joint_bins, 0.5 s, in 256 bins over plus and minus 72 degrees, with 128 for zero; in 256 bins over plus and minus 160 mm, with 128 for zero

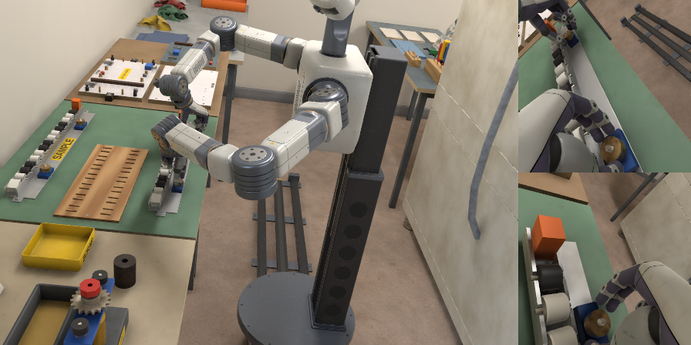R joints 95 24 -113 94 105 -104 -161, 459 -166 25, 0 0 -100, -67 -74 0, 40, tips 15 19 124, 24 75 126, 6 74 126, -10 40 66, -21 39 60. L joints 73 59 -84 108 107 -59 -51, 458 176 32, 0 1 -100, 2 100 1, 29, tips 15 -26 124, 23 -71 125, 6 -70 125, -10 -40 65, -22 -39 59. Torso joints 673. Base. Camera 301 1512 813, -5 -88 -48, -99 -1 12

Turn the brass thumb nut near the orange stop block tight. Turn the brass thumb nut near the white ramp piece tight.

128 128 128 128 128 128 128 107 128 128 128 128 128 128 128 128 128 128 128 128 128 128 128 127 136 121 148 75 148 214 89 127 135 130 129 127 129 128 125 129 128 128 129 128 128 130 128 128 128 128
